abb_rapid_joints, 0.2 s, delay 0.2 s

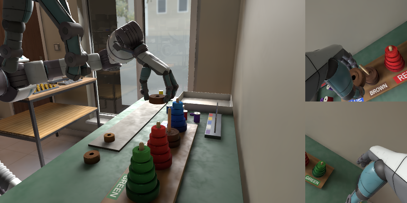R joints 136 46 -61 96 73 -101 44, 784 -230 1214, 0 0 -100, 100 0 0, 119, tips 21 -14 152, 30 130 154, 6 130 155. L joints 134 50 -80 101 70 -82 52, 826 214 1046, -1 0 -100, -100 0 1, 59, tips 22 -19 153, 30 -96 155, 6 -99 155. Torso joints 286. Base. Camera 1054 -468 1246, -32 90 -29, 94 33 -1
T_ROB_R: MoveAbsJ [136.5,45.5,-60.9,96.3,72.7,-101.1,44.4], vmax, fine, tool0;
T_ROB_R: g_MoveTo 119.0;
T_ROB_R: Set_thumb [21.3,-13.6,151.9];
T_ROB_R: Set_index [29.9,129.6,153.6];
T_ROB_R: Set_middle [5.8,130.3,154.5];
T_ROB_L: MoveAbsJ [134.5,49.8,-80.1,101.3,70.1,-82.3,51.6], vmax, fine, tool0;
T_ROB_L: g_MoveTo 58.5;
T_ROB_L: Set_thumb [21.9,-18.6,153.1];
T_ROB_L: Set_index [30.2,-96.4,154.6];
T_ROB_L: Set_middle [5.7,-98.6,154.6];
Set_torso [286.0];
Set_base [0.0,0.0,0.0];

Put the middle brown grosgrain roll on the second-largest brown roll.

T_ROB_R: MoveAbsJ [136.4,45.5,-60.9,96.5,72.7,-101.1,44.5], vmax, fine, tool0;
T_ROB_R: Set_thumb [21.2,-13.5,151.9];
T_ROB_R: Set_index [30.0,129.5,153.6];
T_ROB_R: Set_middle [5.7,130.2,154.5];
T_ROB_L: MoveAbsJ [134.8,43.6,-81.4,92.1,69.7,-79.5,48.0], vmax, fine, tool0;
T_ROB_L: g_MoveTo 43.7;
T_ROB_L: Set_thumb [22.6,-36.1,150.9];
T_ROB_L: Set_index [29.9,-86.8,153.4];
T_ROB_L: Set_middle [5.9,-91.1,153.2];
Set_base [0.1,0.0,0.0];
